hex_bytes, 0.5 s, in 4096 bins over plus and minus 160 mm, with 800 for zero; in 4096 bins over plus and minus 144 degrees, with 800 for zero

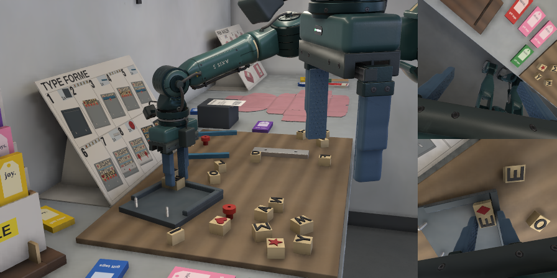R -81 381 953, 1 100 0, 57 0 82, 35. L 118 142 425, 0 100 0, -14 0 99, 110. Base. Camera 430, -1 30 95, 100 3 0

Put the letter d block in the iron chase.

7F980E717800800800B61800800800800800800000800800800
